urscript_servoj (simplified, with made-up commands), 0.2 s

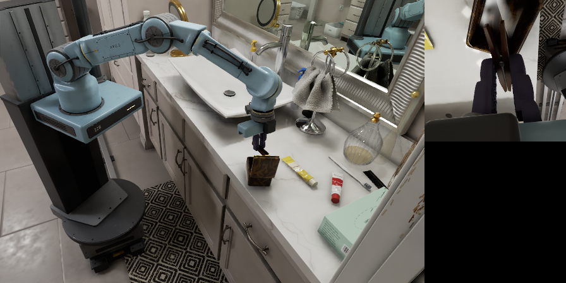R joints -11 63 -5 50 -22 70 20, 772 85 961, 14 -9 -99, -50 -87 1, 14. Torso joints 578. Base. Camera 949 -583 1489, -36 70 -62, 87 49 4
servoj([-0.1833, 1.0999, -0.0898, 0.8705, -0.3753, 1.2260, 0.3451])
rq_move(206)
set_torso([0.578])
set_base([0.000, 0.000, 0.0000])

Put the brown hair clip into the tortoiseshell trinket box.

servoj([-0.1785, 1.1161, -0.0887, 0.8478, -0.3767, 1.2326, 0.3364])
rq_move(214)
set_base([0.000, 0.000, 0.0004])
